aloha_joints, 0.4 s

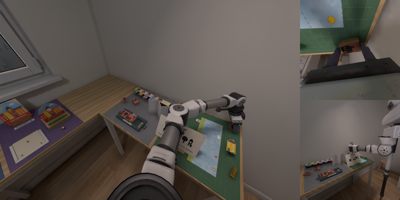R joints 24 82 83 61 88 73 -146, 582 -610 28, -18 -35 -92, 89 -46 0, 62. Torso joints 594. Base. Camera 254 -10 593, 75 -9 -65, -11 -99 0
[0.421, 1.427, 1.444, 1.063, 1.536, 1.276, -2.540, 0.56, 0.594, 0.000, 0.000, 0.000]

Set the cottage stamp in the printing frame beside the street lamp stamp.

[0.424, 1.427, 1.443, 1.058, 1.535, 1.276, -2.538, 0.41, 0.594, 0.000, 0.000, 0.000]
